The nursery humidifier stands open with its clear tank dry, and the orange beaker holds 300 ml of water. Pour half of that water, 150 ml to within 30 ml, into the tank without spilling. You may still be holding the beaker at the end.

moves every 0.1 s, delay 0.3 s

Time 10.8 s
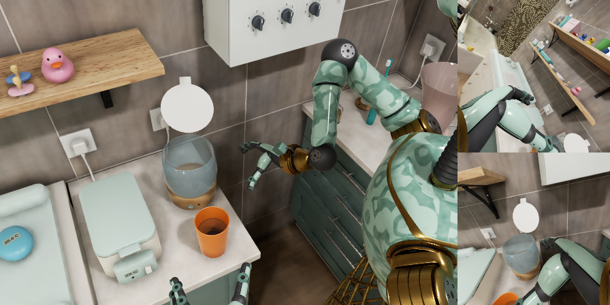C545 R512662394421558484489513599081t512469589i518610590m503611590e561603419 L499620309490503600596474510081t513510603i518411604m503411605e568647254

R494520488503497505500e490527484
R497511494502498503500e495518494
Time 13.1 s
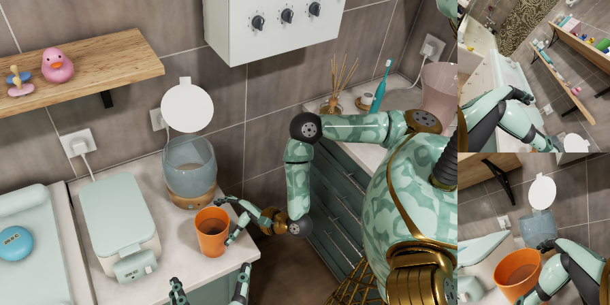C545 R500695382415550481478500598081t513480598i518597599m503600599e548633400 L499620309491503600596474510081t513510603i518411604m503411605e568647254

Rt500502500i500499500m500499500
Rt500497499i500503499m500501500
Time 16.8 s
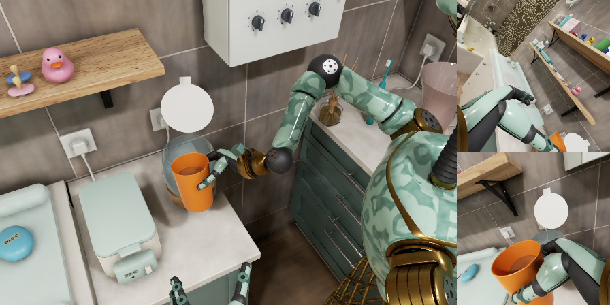C545 R488660393417549472481522596070t512500605i517584606m503580605e558609420 L499620310491503600596474510081t513510603i518411604m503411605e569647254

R502499501
hold
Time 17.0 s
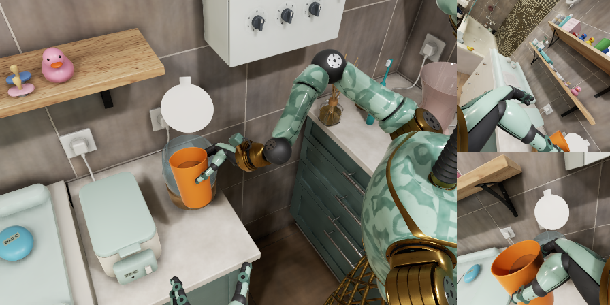C545 R487657393418549471481525595070t512500605i517584606m503580605e560608421 L499620310491503600596474510081t513510603i518411604m503411605e569647254

hold
R502498505498500500500
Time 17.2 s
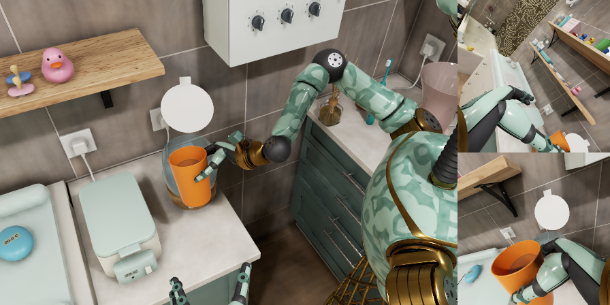C545 R487656394418549470481526595070t512500605i517584606m503580605e560608421 L499620309491503600596474510081t513510603i518411604m503411605e569647254

R501497510495500500500i499493501
R500497515492501500500
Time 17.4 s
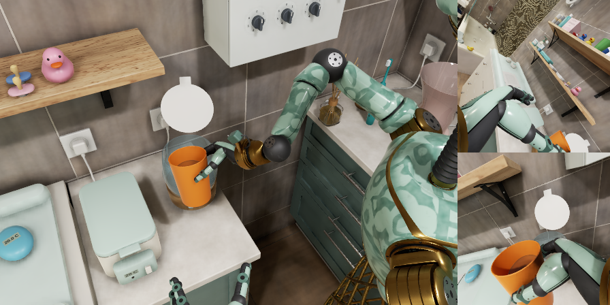C545 R487656394418549470481526595070t512500605i517584606m503580605e560608421 L499620309491503600596474510081t513510603i518411604m503411605e569647254

R500496519489502500500
R500496522486502500500
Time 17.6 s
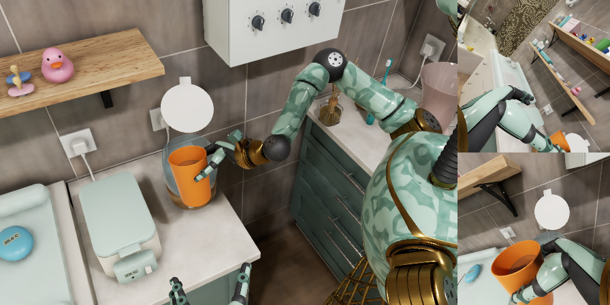C545 R487656394418548470481527594070t512500605i517584606m503580605e560608422 L499620309491503600596474510081t513510603i518411604m503411605e569647254

R501496524483501500500
R501497523483501500500
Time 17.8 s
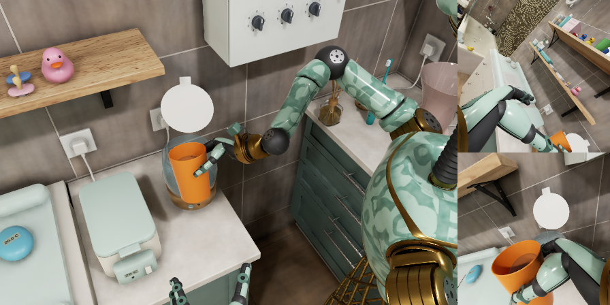C545 R486656397418547467482532593069t513500605i517584606m503580605e562608425 L499620309491503600596474510081t513510603i518411604m503411605e569647254

R501499520484501500500t501519500i501488503
R500501516484501499500
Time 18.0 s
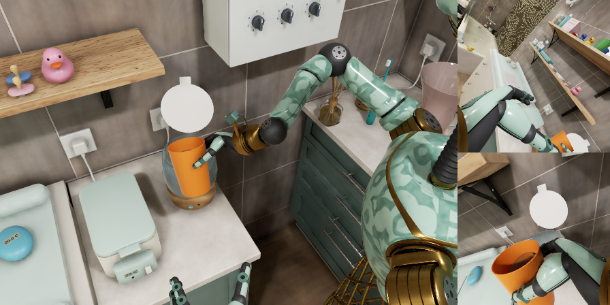C545 R486655402417543464483542589069t513501605i517584606m503581605e565609430 L499620310491503600596474510081t513510603i518411604m503411605e569647254

R500502513485501498500
R501504508485501497500
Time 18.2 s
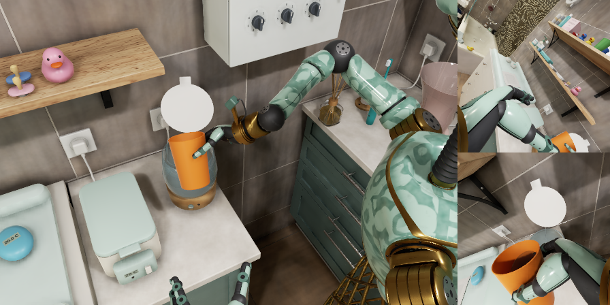C545 R486654407417538459484553583069t513501605i517584606m503581605e569610435 L499620310491503600596474510081t513510603i518411604m503411605e569647254

R501506504485500497500
R502506503485500497500e501512505
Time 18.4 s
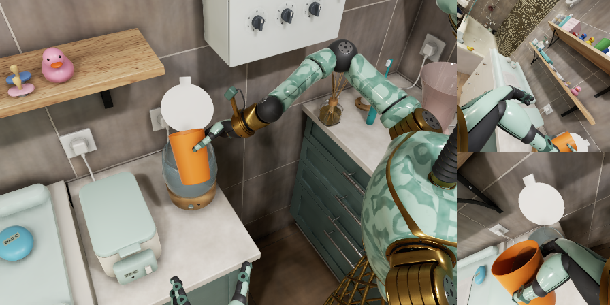C545 R485654410417534455485563576069t511501605i518584606m503581605e571612438 L499619310491503600596474510081t513510603i518411604m503411605e569647254

R502506502486500497500e501513505
R502504502488500498500
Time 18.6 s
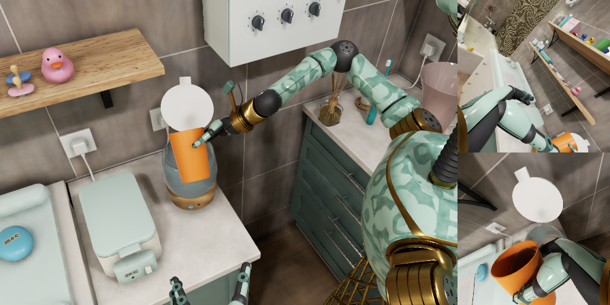C545 R485655412417531453486569571069t511500605i518583606m503580605e573614440 L499620310491503600596474510081t513510603i518411604m503411605e569647254

R502502502491500499500
R502501501493500499500
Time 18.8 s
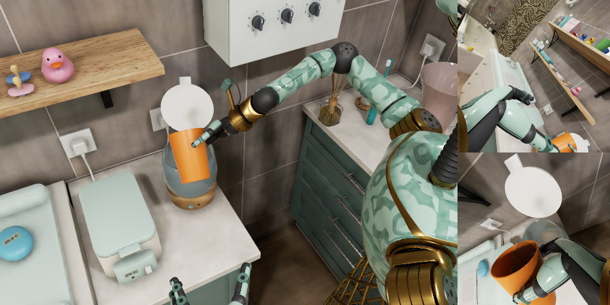C545 R485656412418527449488579560069t511500605i518583606m504580605e573616442 L499620309491503600596474510081t513510603i518411604m503411605e569647254

R503501501495500499500
R503501501495500499500
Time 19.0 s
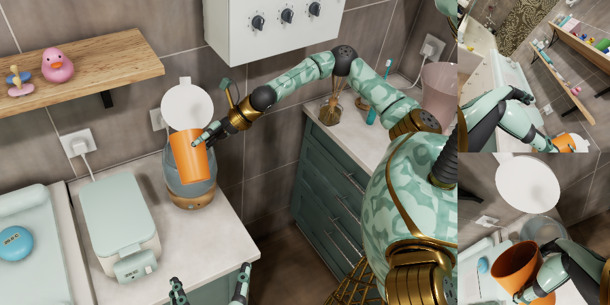C545 R485658413419523446490585552069t510500605i518583606m504580605e574618443 L499620310491503600596474510081t513510603i518411604m503411605e568647254

R502501500495500499500
R502500501496500500500
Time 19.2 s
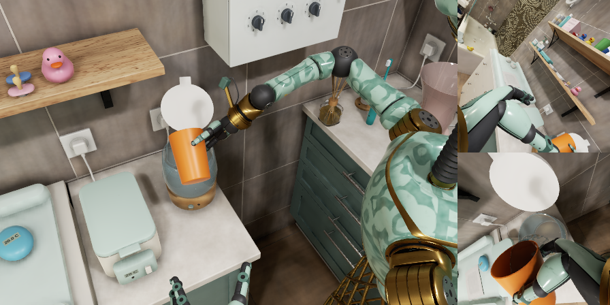C545 R485658413419521445490587548069t510500605i518583606m504580605e574619443 L499620310491503600596474510081t513510603i518411604m503411605e568647254

R502500501496500500500
R502501501496500499500
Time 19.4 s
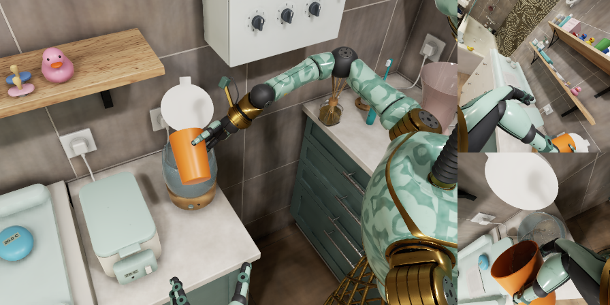C545 R485658413419520444491589545069t510500605i518583606m504580605e575620444 L499620310491503600596474510081t513510603i518411604m503411605e568647254

R502501501496500499500
R502500501496500499500
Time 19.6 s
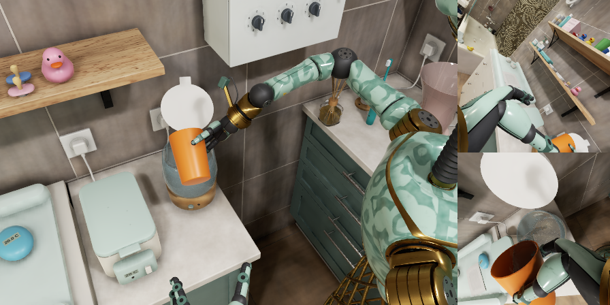C545 R485658413419518444491590542069t511500605i518583606m504580605e575620444 L499620310491503600596474510081t513510603i518411604m503411605e568647254

R502500501496500500500
R502500501496500500500
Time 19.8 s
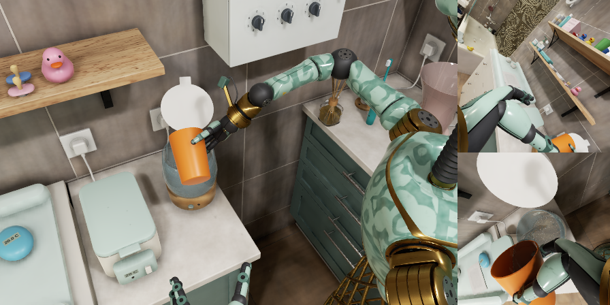C545 R485658413419517443492592539069t511500605i518583606m504580605e575621444 L499620310491503600596474510081t513510603i518411604m503411605e568647254

R503500501496500499500
R503501501496500499500
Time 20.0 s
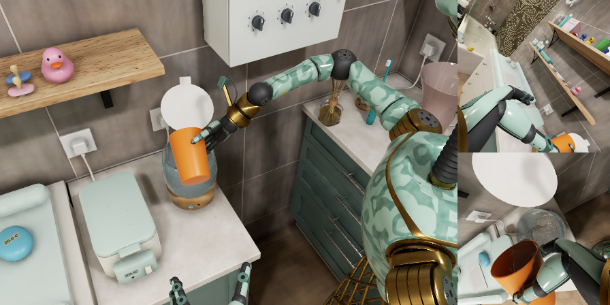C545 R485659413420516443493593536069t511500605i518583606m504580605e575622444 L499620310491503600596474510081t513510603i518411604m503411605e568647254

R502500501499500500500
R502498499505500502500
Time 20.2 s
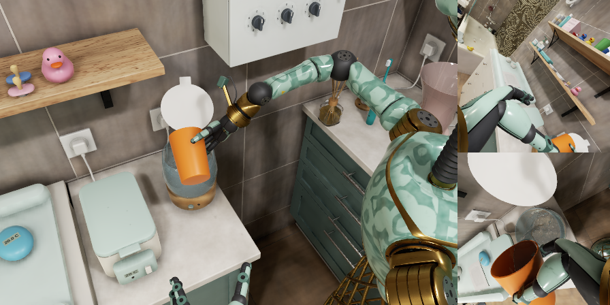C545 R485659413420515442493594534069t511500605i518583606m504580605e575622445 L499620310491503600596474510081t513510603i518411604m503411605e568647254

R503497497511500503500
R503496497515500503500
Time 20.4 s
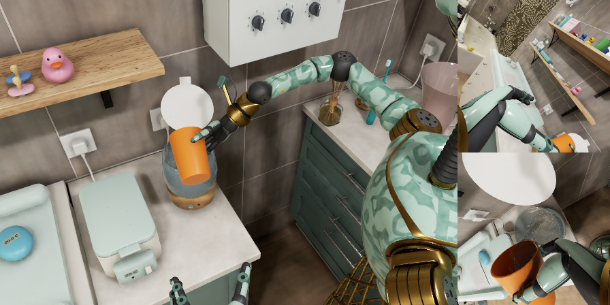C545 R485659414420514442494595532069t511500605i518583606m504580605e575623445 L499620310491503600596474510081t513510603i518411604m503411605e568647254

R503495497517500503500
R503494497517500504500
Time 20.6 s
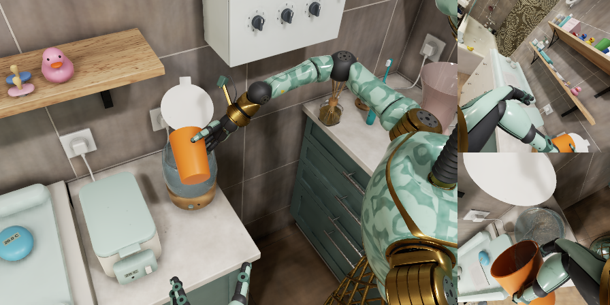C545 R485659414420515442493594534069t511500605i518583606m504580605e575622445 L499620310491503600596474510081t513510603i518411604m503411605e568647254

R502492498517500504500
R503492498517500504500
